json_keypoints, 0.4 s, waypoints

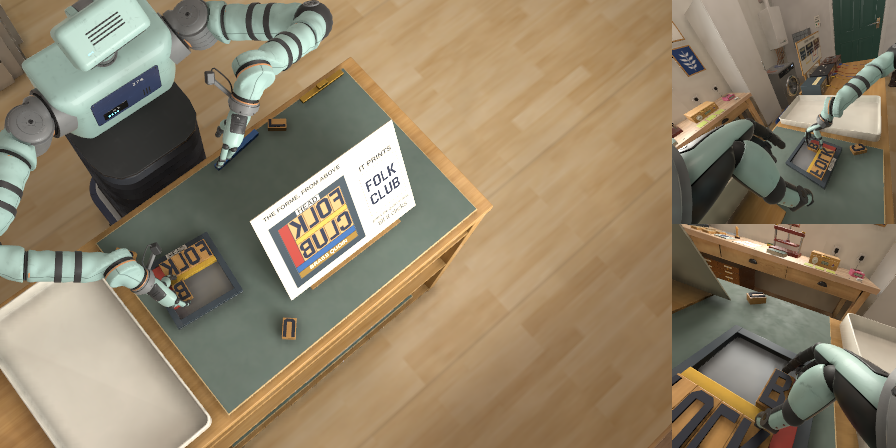R 533 -176 49, -10 47 -88, 98 -11 -17, 39, tips 13 3 105, 12 73 105, 6 37 56. L 419 62 362, -24 -35 -90, -82 58 0, 42, tips 13 -2 104, 13 -76 106, 5 -37 62. Base. Camera 1060 -242 1814, -23 25 -94, 64 77 6
{"right": {"points": [544.9, -232.9, 154.1, 503.8, -173.2, 54.1, 561.9, -179.7, 43.9], "thumb": [12.9, 3.2, 104.9], "index": [12.4, 73.3, 105.4], "middle": [5.7, 37.1, 56.0]}, "left": {"points": [448.8, 103.5, 470.9, 394.2, 79.5, 362.3, 444.5, 44.0, 362.4], "thumb": [12.8, -2.3, 104.4], "index": [12.9, -76.5, 105.6], "middle": [5.3, -36.5, 62.2]}, "base": [0.0, 0.0, 0.000]}

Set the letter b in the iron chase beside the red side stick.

{"right": {"points": [541.7, -232.2, 154.4, 501.3, -172.6, 54.2, 557.5, -178.9, 44.2], "thumb": [12.9, 4.0, 104.9], "index": [12.5, 72.8, 105.4], "middle": [5.7, 36.1, 58.9]}, "left": {"points": [448.9, 103.3, 470.9, 394.4, 79.4, 362.3, 444.7, 43.8, 362.3], "thumb": [12.8, -2.1, 104.4], "index": [12.9, -76.2, 105.5]}}
